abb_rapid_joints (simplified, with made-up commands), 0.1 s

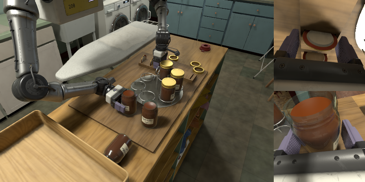R joints 30 33 -92 100 -54 -78 -70, 441 -128 62, 99 0 -15, 0 -100 0, 87. L joints 50 57 -91 110 55 -66 61, 380 293 49, 0 0 -100, 1 -100 0, 79. Torso joints 601. Base. Camera 837 -653 658, -43 65 -62, 83 56 0
T_ROB_R: MoveAbsJ [29.6,33.3,-92.0,100.1,-54.4,-77.5,-70.2], v10, fine, tool0;
T_ROB_R: g_MoveTo 86.9;
T_ROB_L: MoveAbsJ [49.6,57.4,-91.0,109.9,55.5,-65.8,60.6], v10, fine, tool0;
T_ROB_L: g_MoveTo 79.1;
Set_torso [600.6];
Set_base [0.0,0.0,0.0];

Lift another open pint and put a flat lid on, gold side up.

T_ROB_R: g_MoveTo 59.7;
T_ROB_L: g_MoveTo 51.1;
